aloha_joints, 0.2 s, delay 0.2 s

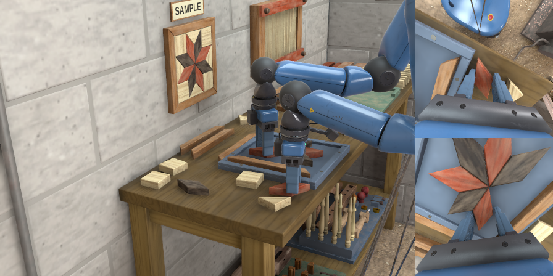R joints -34 19 83 0 -101 -11, 471 43 37, 0 0 -100, -70 71 0, 47. L joints -4 -18 122 0 -103 20, 318 199 25, 0 0 -100, -28 96 0, 39. Torso joints 724. Base. Camera -103 1246 580, 50 -79 -36, -85 -52 -4
[-0.072, -0.320, 2.121, -0.002, -1.804, 0.353, 0.41, -0.586, 0.324, 1.441, -0.001, -1.768, -0.196, 0.50, 0.724, 0.000, 0.000, 0.000]

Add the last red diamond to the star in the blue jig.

[-0.072, -0.313, 2.162, -0.002, -1.852, 0.353, 0.37, -0.586, 0.327, 1.465, -0.001, -1.795, -0.196, 0.50, 0.724, 0.000, 0.000, 0.000]
